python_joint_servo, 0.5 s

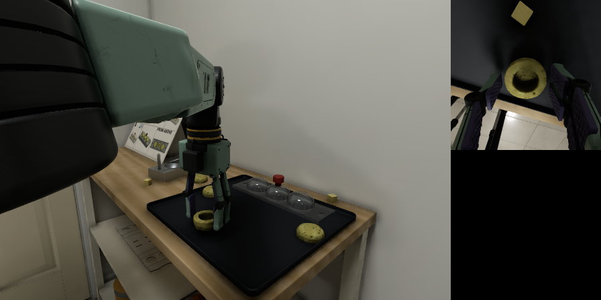R joints 87 100 -81 134 -77 90 25, 547 -111 44, 0 0 -100, 38 -93 0, 60. Torso joints 618. Base. Camera 298 -487 281, 60 76 -23, 78 -62 0
arm.servo_j([1.523, 1.743, -1.414, 2.334, -1.336, 1.566, 0.439])
arm.gripper.move(0.060)
torso.move(0.618)
base.move(0.000, 0.000, 0.000)

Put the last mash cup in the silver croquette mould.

arm.servo_j([1.523, 1.742, -1.416, 2.335, -1.340, 1.565, 0.440])
arm.gripper.move(0.050)
